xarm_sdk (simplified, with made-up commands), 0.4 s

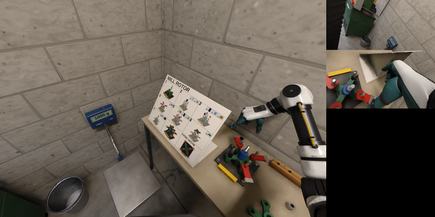R 460 -411 225, 4 -1 -100, 28 96 0, 70, tips 15 -12 123, 15 102 125, 6 43 75, -10 40 66, -21 40 60. Base. Camera 75 -10 696, 76 -3 -65, -4 -100 0
arm.set_servo_cartesian([460.1, -411.0, 225.5, 179.9, 2.5, 163.9])
arm.set_gripper_position(620)
arm.move_thumb(15.4, -12.3, 123.0)
arm.move_index(15.2, 102.2, 124.8)
arm.move_middle(6.0, 43.4, 74.6)
arm.move_ring(-10.0, 40.3, 66.1)
arm.move_little(-21.0, 39.5, 59.6)
base.move(0.0, 0.0, 0.0)

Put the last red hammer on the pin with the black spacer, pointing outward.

arm.set_servo_cartesian([468.4, -415.6, 221.1, 180.2, 5.4, 163.4])
arm.set_gripper_position(581)
arm.move_thumb(15.4, -6.3, 124.0)
arm.move_index(15.2, 95.2, 124.8)
arm.move_middle(6.0, 43.4, 74.5)
arm.move_ring(-10.1, 40.3, 65.8)
arm.move_little(-20.7, 39.5, 59.7)
